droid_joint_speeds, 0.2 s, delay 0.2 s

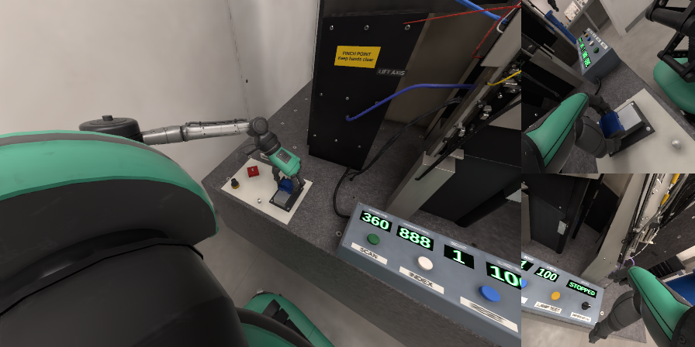R joints 25 120 -17 126 93 -41 36, 455 -360 991, 0 0 -100, 100 0 0, 96, tips 15 -12 123, 21 106 124, 4 106 125, -13 107 122, -28 104 102. L joints 38 78 -47 103 111 -57 -73, 425 303 776, 3 1 -100, -17 99 1, 44, tips 16 -17 124, 24 -77 125, 7 -77 125, -10 -43 56, -22 -42 51. Torso joints 209. Base. Head 45 41. Camera 131 60 1257, 42 54 -73, 70 -71 -12

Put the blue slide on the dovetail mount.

[0.00, 0.00, 0.00, 0.00, 0.00, 0.00, 0.00, 0.00, 0.000, 0.000, 0.000, 0.000, 0.000, 0.000, 0.000, 0.000, 0.000, 0.000, 0.000, 0.000, 0.000, 0.000, 0.000, 0.07, -0.10, 0.00, -0.10, -0.06, -0.10, 0.02, 0.70, 0.000, 0.000, 0.000, 0.000, 0.000, 0.000, 0.000, 0.000, 0.000, 0.000, 0.000, 0.000, 0.000, 0.000, 0.000, 0.000, 0.000, 0.000, 0.00, 0.00, 0.00]
